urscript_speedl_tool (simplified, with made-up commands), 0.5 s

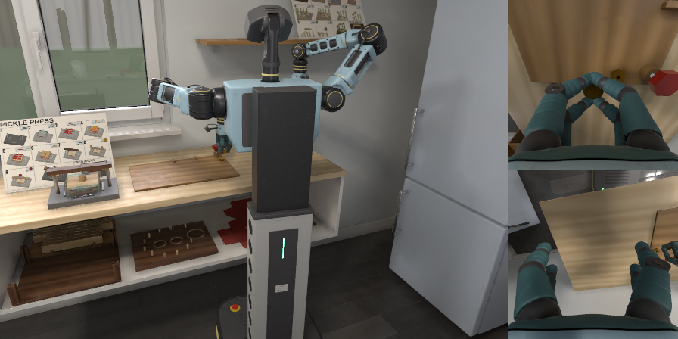R 201 340 1613, 0 100 0, -97 0 -23, 112, tips 19 -66 131, 19 66 131, -19 66 131, -19 -66 131. L -139 573 1624, 0 100 1, -39 -1 92, 0, tips 20 1 130, 19 -5 130, -19 -5 130, -19 5 131. Base. Camera 656, 0 38 92, 100 -1 0

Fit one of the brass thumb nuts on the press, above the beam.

right: speedl(in_tool([0.000, 0.001, 0.000, 0.00, 0.00, 0.00]), a=5)
right: rq_move(0)
right: set_thumb([0.000, 0.000, 0.000])
right: set_index([0.000, 0.000, 0.000])
right: set_middle([0.000, 0.000, 0.000])
right: set_ring([0.000, 0.000, 0.000])
left: speedl(in_tool([0.226, -0.017, -0.056, 0.01, 0.01, -0.81]), a=5)
left: rq_move(255)
left: set_thumb([-0.001, -0.002, -0.001])
left: set_index([0.000, 0.004, -0.002])
left: set_middle([0.000, 0.004, -0.002])
left: set_ring([0.000, -0.003, -0.001])
set_base([0.000, 0.000, 0.000])
